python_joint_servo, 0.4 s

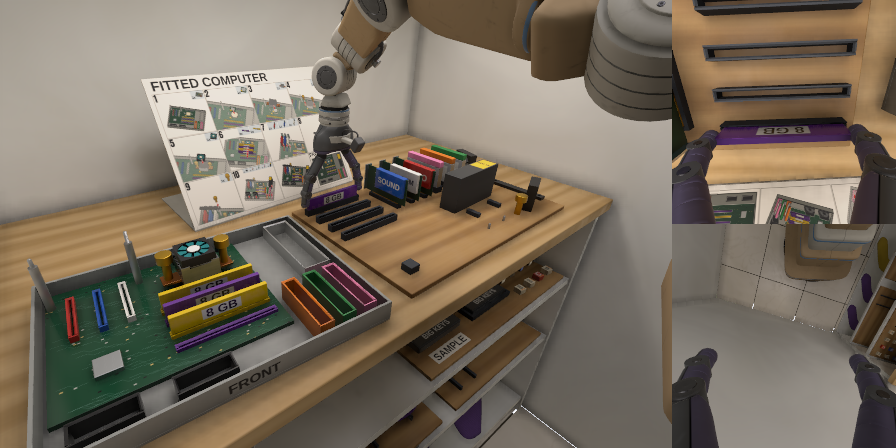R joints 153 3 -146 69 -85 72 35, 405 -242 380, 0 0 -100, 0 100 0, 126, tips 0 -74 146, 0 74 147. L joints -40 109 -10 56 -48 40 64, 226 737 47, 0 0 -100, -97 24 -1, 126, tips 0 71 147, 0 -72 147. Torso joints 478. Base. Camera -356 288 378, 70 53 -49, 61 -79 2
right.servo_j([2.669, 0.061, -2.548, 1.202, -1.483, 1.253, 0.607])
right.gripper.move(0.126)
right.move_thumb(0.000, -0.074, 0.146)
right.move_index(0.000, 0.074, 0.147)
left.servo_j([-0.695, 1.908, -0.175, 0.982, -0.845, 0.692, 1.120])
left.gripper.move(0.126)
left.move_thumb(0.000, 0.071, 0.147)
left.move_index(0.000, -0.072, 0.147)
torso.move(0.478)
base.move(0.000, 0.000, 0.000)

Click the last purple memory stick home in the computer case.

left.servo_j([-0.122, 1.887, -0.487, 1.133, -1.098, 0.543, 0.966])
left.gripper.move(0.112)
left.move_thumb(0.000, 0.026, 0.150)
left.move_index(0.000, -0.001, 0.143)
